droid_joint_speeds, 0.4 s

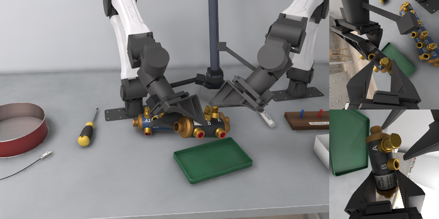R joints 9 -29 145 10 76 71, 359 -171 138, 74 36 -56, 42 39 82, 53. L joints 44 19 85 43 64 90, 317 -112 176, 3 -66 -75, -60 59 -54, 45. Camera 999 -386 636, -82 17 -55, 20 98 0

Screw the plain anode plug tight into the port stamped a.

[0.00, 0.00, 0.00, 0.00, 0.00, 0.00, 0.44, 0.29, -0.17, 0.02, 0.08, 0.86, 0.29, 0.40]
